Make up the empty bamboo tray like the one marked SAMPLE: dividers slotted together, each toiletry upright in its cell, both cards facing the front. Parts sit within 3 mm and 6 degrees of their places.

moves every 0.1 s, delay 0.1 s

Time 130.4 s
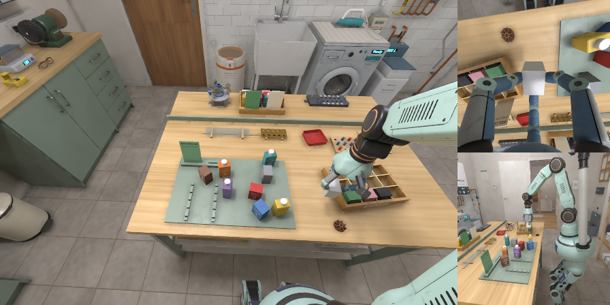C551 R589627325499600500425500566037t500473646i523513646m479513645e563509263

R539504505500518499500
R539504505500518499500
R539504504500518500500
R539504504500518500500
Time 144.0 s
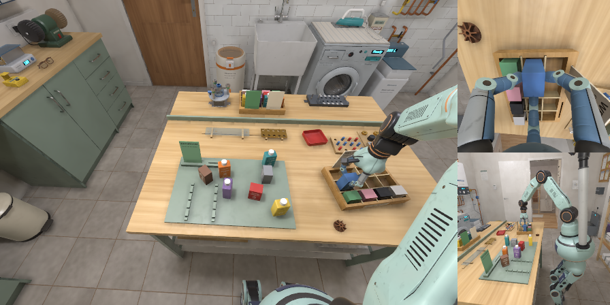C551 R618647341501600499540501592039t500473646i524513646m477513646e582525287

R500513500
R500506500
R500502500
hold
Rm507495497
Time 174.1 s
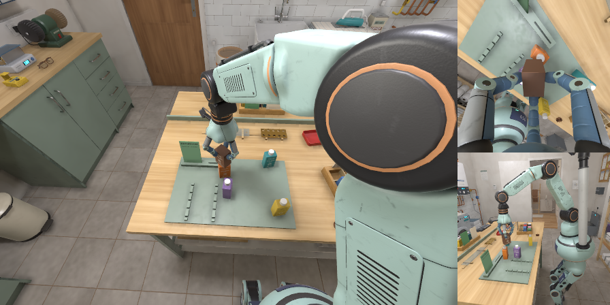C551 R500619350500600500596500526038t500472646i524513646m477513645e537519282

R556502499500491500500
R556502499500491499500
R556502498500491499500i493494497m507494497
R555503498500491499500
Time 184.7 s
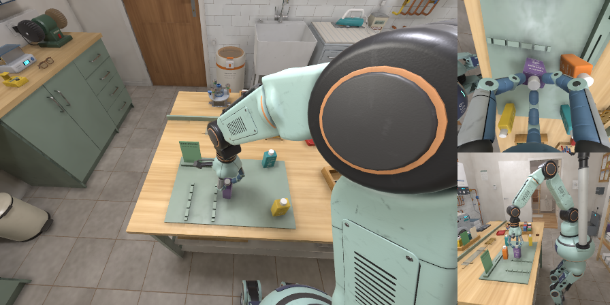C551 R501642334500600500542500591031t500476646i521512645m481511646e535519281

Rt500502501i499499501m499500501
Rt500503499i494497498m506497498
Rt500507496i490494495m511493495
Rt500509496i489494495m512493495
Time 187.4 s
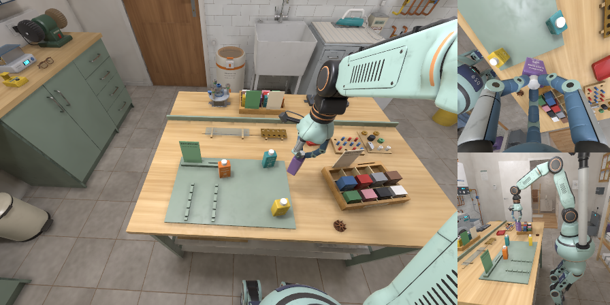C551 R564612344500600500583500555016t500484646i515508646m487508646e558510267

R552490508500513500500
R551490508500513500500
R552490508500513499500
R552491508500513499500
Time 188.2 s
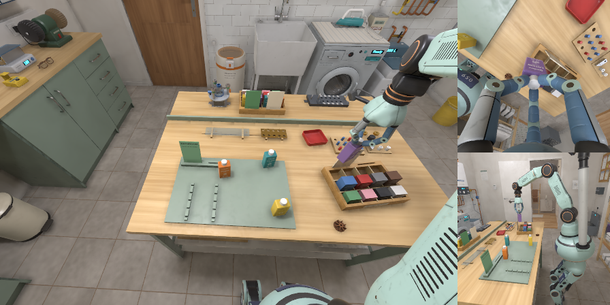C551 R609605352499600500598501519016t500484646i515508646m487508646e572516277

R543526507500511499500
R543532507500511499500
R541533507500510499500
R540534506500510499500
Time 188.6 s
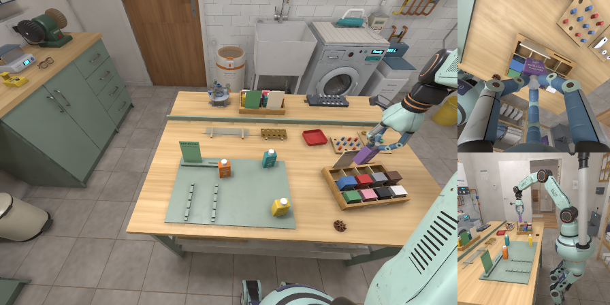C551 R629614355500600500600500502016t500484646i515508646m487508646e583525286

R536533506501509499500
R527529505501507500500
R517522503500504500500
R507512501500502499500
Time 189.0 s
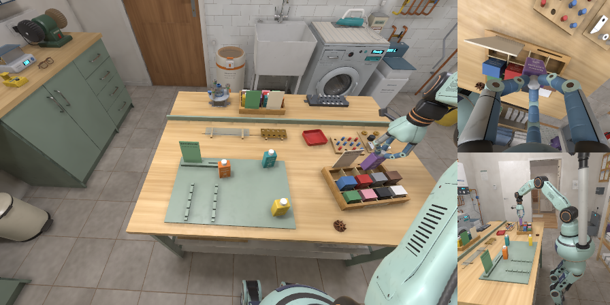C551 R644629358499600500599501489016t500484646i515508646m487508646e594536293

hold
hold
hold
hold
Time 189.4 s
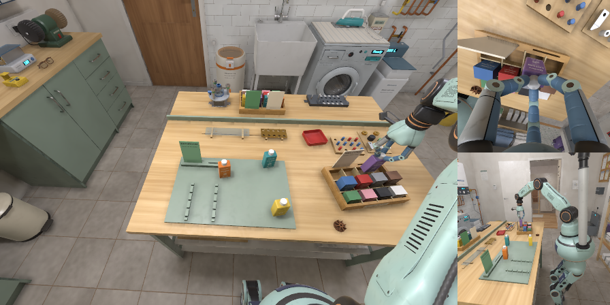C551 R646632358500600500599500487016t500484646i515508646m487508646e596538295

R500506498501501499500
R501513496
R501519497501501499500
R500522500
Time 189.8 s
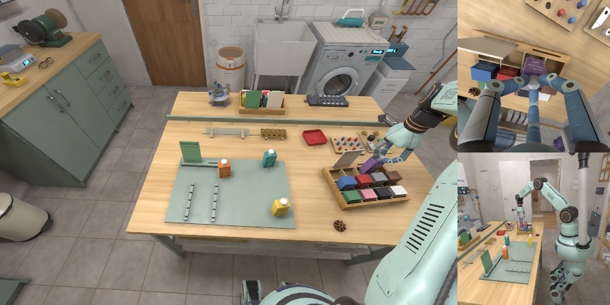C551 R646635357501600500599499486016t500484646i515508646m487508646e596537294

R499520500
R500514500
R500506500
hold
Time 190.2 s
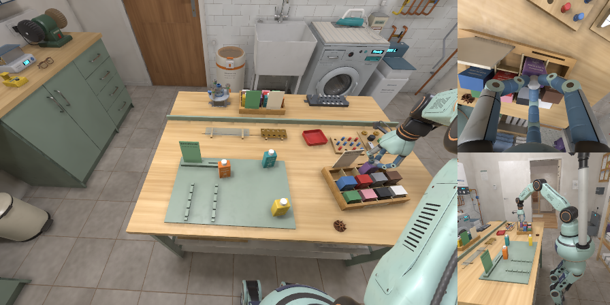C551 R647642357502600501599498485016t500484646i515508646m487508646e597540296

hold
R499504499t500504498i493497497m507496497
Rt500499500i499500500m500499500
Rt500498500i502501500m498501500
Rt500496500i503502500m496502500
hold
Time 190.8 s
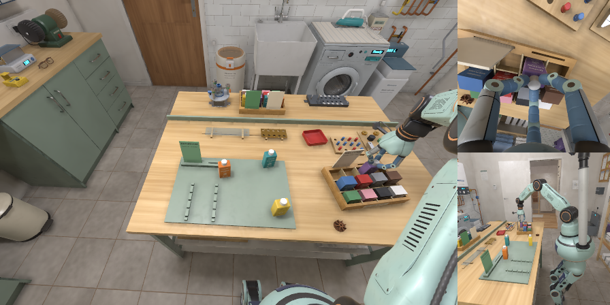C551 R646643357502600501599498485019t500483646i517509646m486508646e597540296

hold
Rt500497501
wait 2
Ri501500500
Rt500497501
Ri499500500
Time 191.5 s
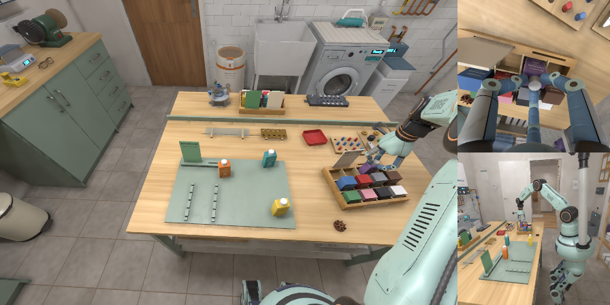C551 R646643357501600501599499485025t500480645i519510646m483510646e597540296

Ri499500500
Rt500497501i500501500m499501500
R500496500t500493501i504503500m496503500
R500488500t500491502i505503501m495503501
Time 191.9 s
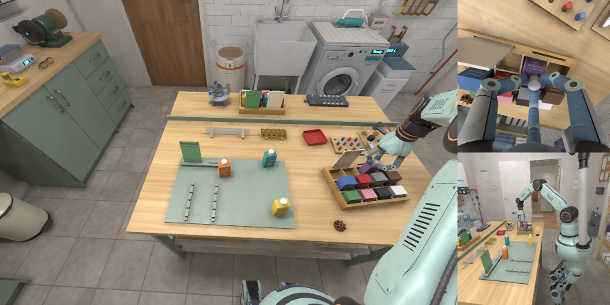C551 R646643357501600501599499485026t500478646i518510646m482511646e597540296

R500479500t500496501
R498472499t500501500
R488478495m499500500
R475489490
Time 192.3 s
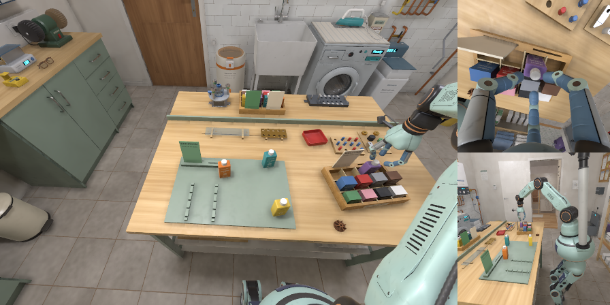C551 R645634356502600501599499485036t500473647i523513647m478513647e595537294

R463497485500499500500
R455499481
R450499479499499501500
R449499479
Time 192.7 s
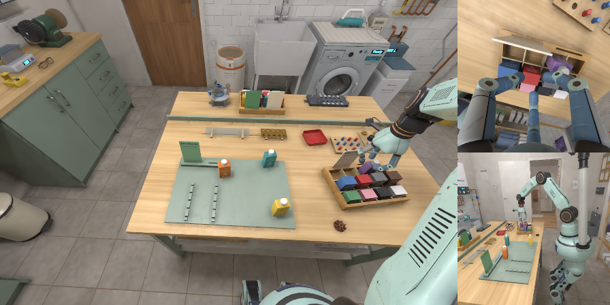C551 R628632349502600501599498486036t500474647i523513647m478513647e586527288

R450500480500499501500
R449500479
R449500478499499501500
R450500479
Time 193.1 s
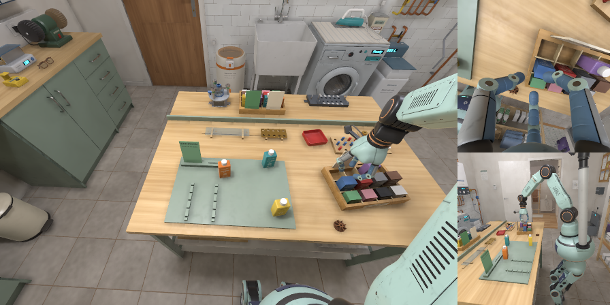C551 R606632340502600501599499488036t500474647i523513647m478513647e574517279

R449500479
R449500479500499501500
R449500479
R450500480
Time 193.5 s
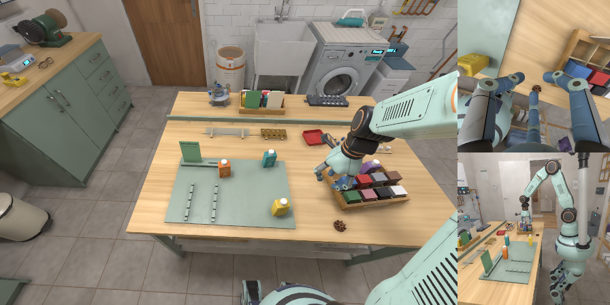C551 R584632330501600501599499489036t500474647i523513647m478513647e564511270

R450499479499499501500
R449499479
R450500480
R453500481500499502500
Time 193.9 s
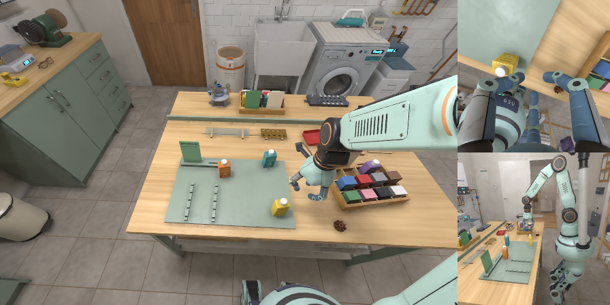C551 R562632321501600500599499490036t500474647i523513647m478513647e558508260

R465504486
R479510492
R489510497
R496505499
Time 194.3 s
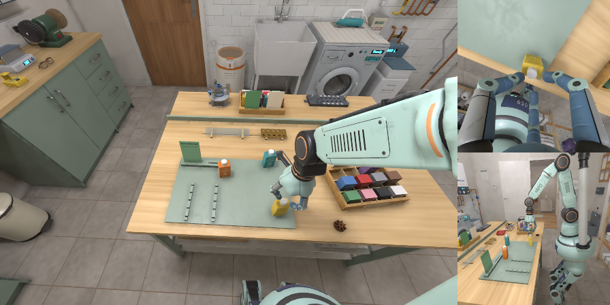C551 R549634315500600500600500491036t500474647i523513647m478513647e555507257

R500501500
hold
hold
R500501501
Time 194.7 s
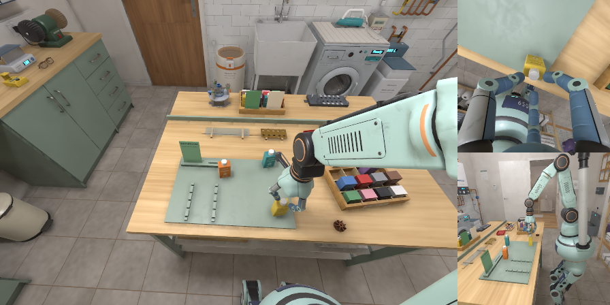C551 R549635315500600500600500491036t500474647i523513647m478513647e555507258

R500508501
R500516502
R500517502
R499514501
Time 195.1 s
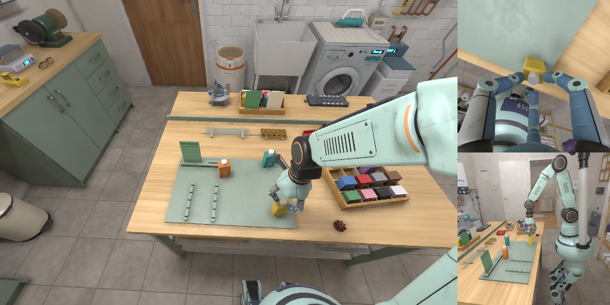C551 R549640316500600500600500491036t500474647i523513647m478513647e555508261

hold
R500502499
hold
hold
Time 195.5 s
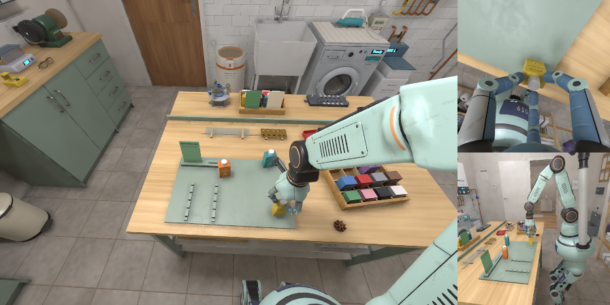C551 R549642316500600500600500491036t500474647i523513647m478513647e555509265

Rt500506500i494497500m505497500
Rt500504499i498499499m502499499
Rt500505498i493496497m507496497
Rt500505500i496497500m504498500
Rt500503501m502499501
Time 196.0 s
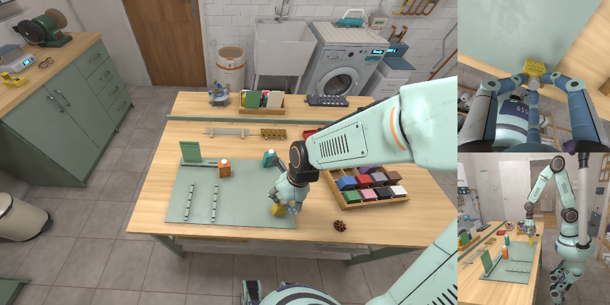C551 R549642316500600500600500491027t500479646i519511646m482511646e555509265

Rt500503501i498499501m502499501
Rt500504500i496498500m503498500
Ri496498500m504498500
Rt500502499i497499499m503498499
Rt500506497i492496496m508495496
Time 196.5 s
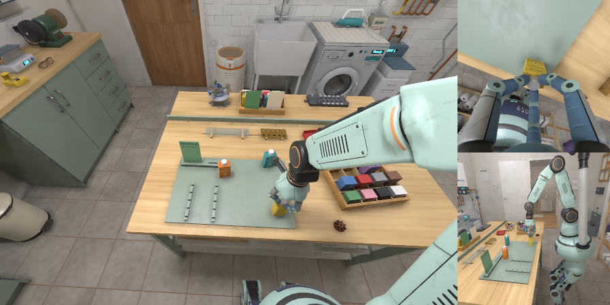C551 R549642316500600500600500491018t500483647i515508647m485509647e555509265

Rt500510495i488493493m513493493
Ri487492492m513493492
Rt500510495
Ri488493493m512493493
hold
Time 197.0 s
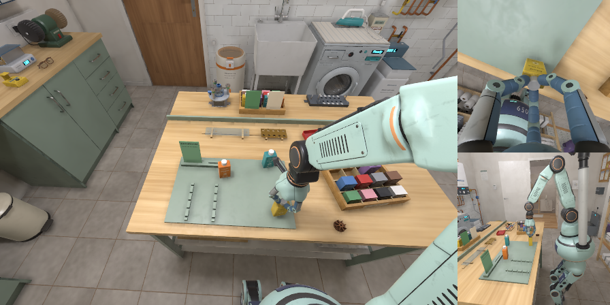C551 R549642316500600500600500491016t500484646i514508646m486508646e555509265

hold
R500493500
R502485501
R513478504
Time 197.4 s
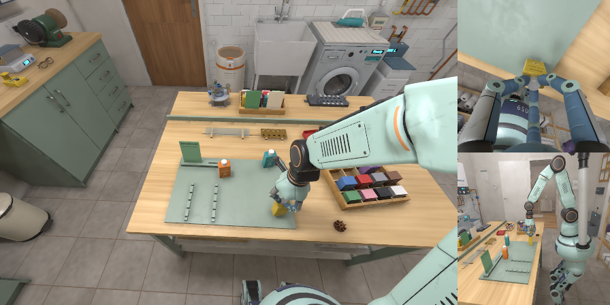C551 R549640316500600500600500491016t500484646i514508646m486508646e555509264

R525475509
R536474514
R543475517499501499500
R547476518
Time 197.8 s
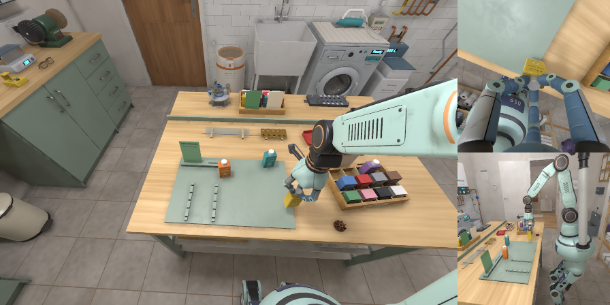C551 R561630321499600500600501490016t500484646i514508646m486508646e557507258

R549477518
R549480518
R550481519500501499500
R550484519
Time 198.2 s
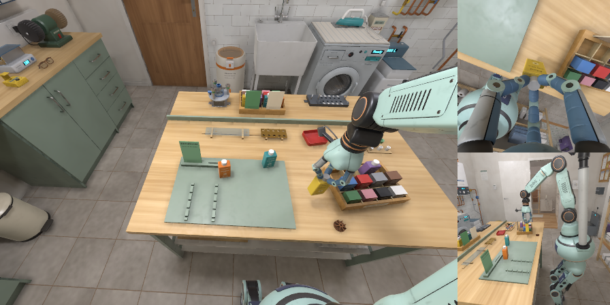C551 R582620329499600500599501490016t500484646i514508646m486508646e560508260

R550486519
R551489519
R551492519
R552494520500501499500
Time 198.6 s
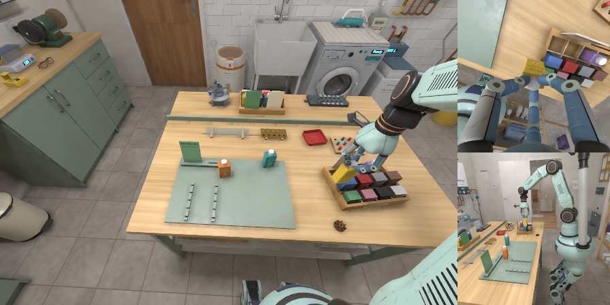C551 R604614337499600500599501489016t500484646i514508646m486508646e567511268

R551494520
R551494520
R551495519
R551496519500501499500
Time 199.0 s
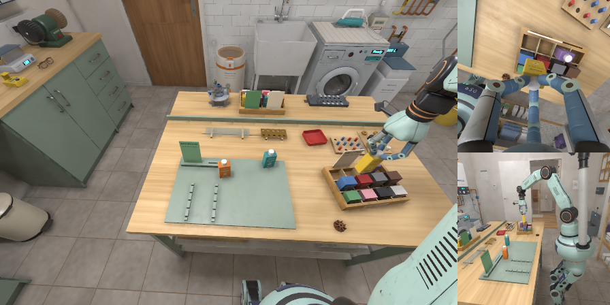C551 R626612346500600500599500488016t500484646i514508646m486508646e578518278

R551496519
R551498519
R549501519501501500500
R542510516
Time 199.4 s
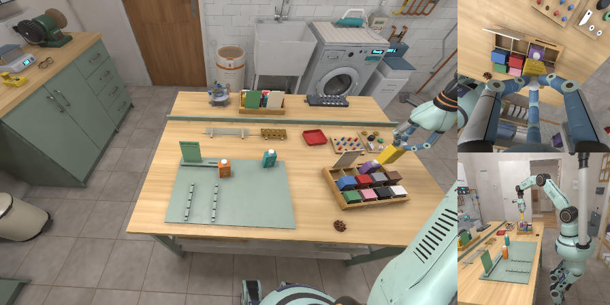C551 R649611355499600499599500487016t500484646i514508646m486508646e592530288

R534520513
R521532509
R510541504
R502538501
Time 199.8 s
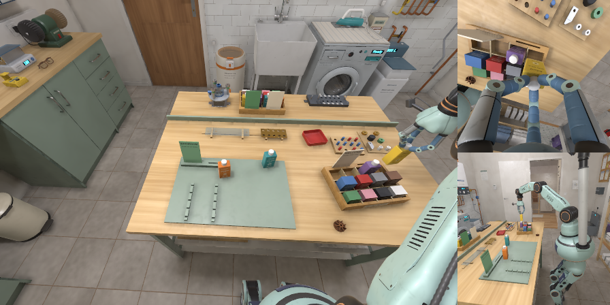C551 R661622360499600500599501487016t500484646i514508646m486508646e604545295

R500530500
R500516500
hold
hold
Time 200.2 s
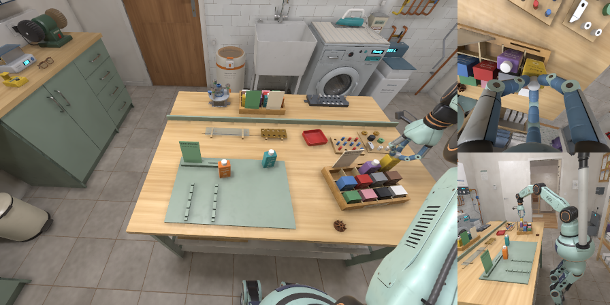C551 R661633360499600500599501487016t500484646i514508646m486508646e605548297

hold
hold
R500506500501501500500
R500512499
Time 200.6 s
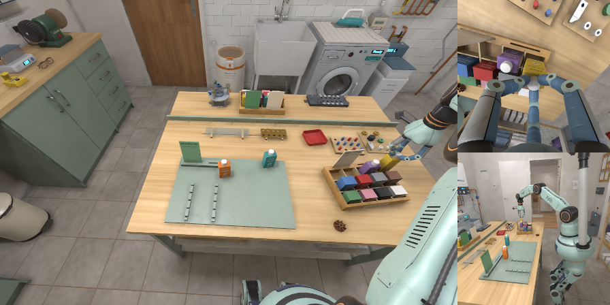C551 R661633360500600500599500486016t500484646i514508646m486508646e605548297

R500518499501501501500
R500520500
R500517500
R499512500
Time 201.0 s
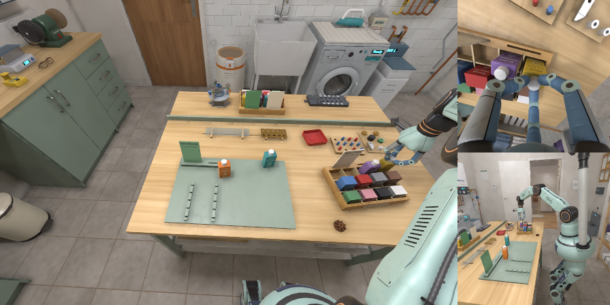C551 R661641359499600501599501485016t500484646i514508646m486508646e606550298

R499506500
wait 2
Rt500505498i493496497m506496497
Rt500499500i499500500m500499500
Rt500498500i502501500m498501500
Rt500496500i504502500m497502500
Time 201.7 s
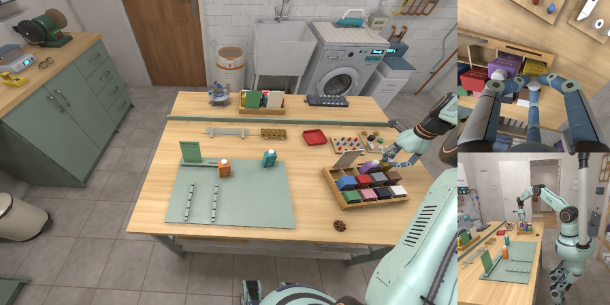C551 R661643360499600502599501485018t500483646i515508646m485509646e606551298

Rm497502500
hold
Rt500498500
Rt500498500i501501500
Rm499500500
hold
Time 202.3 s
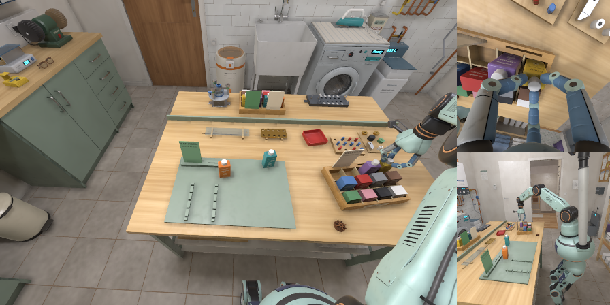C551 R661643359499600502599501485027t500478646i519511646m481511646e606551298

hold
R500493500t500496500i504502500m496502500
R500484500
R496477499500499500500
R489474499500497500500
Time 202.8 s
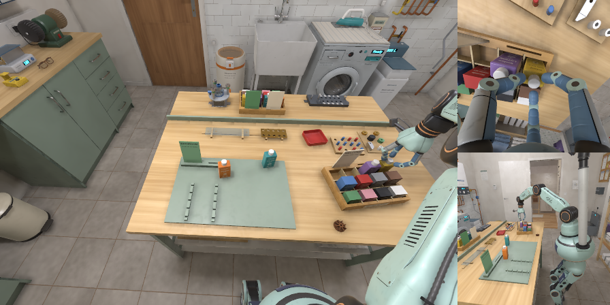C551 R661640360499600502599501485033t500475646i521512646m479512646e606550298

R474475500499493500500
R460477500499488500500
R452480500500486500500
R450482500500486500500
